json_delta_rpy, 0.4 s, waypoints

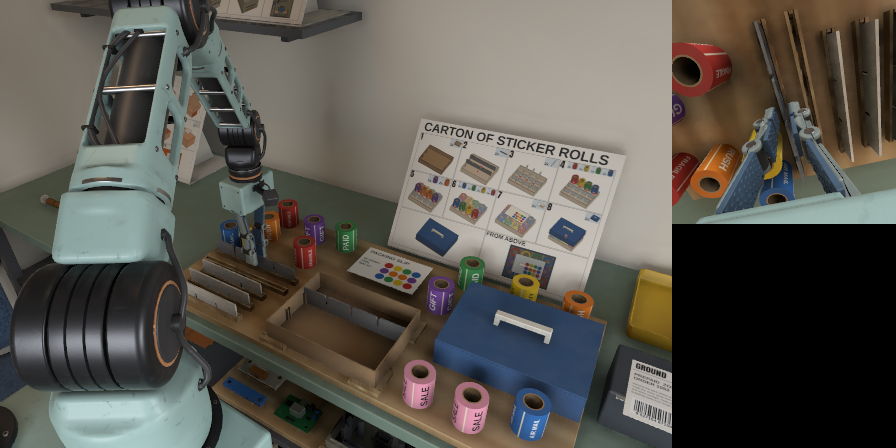R 493 303 57, -1 1 -100, -100 -3 1, 16. Base. Camera -111 -341 664, 69 49 -53, 57 -82 -3

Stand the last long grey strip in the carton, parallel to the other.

{"arm": {"position": {"x": -0.2, "y": -0.1, "z": -0.9}, "rotation": {"roll": 0.0, "pitch": -0.1, "yaw": 0.0}, "grip": 0.00}, "base": {"forward": 0.0, "left": -0.2, "turn_left": 0.0}}
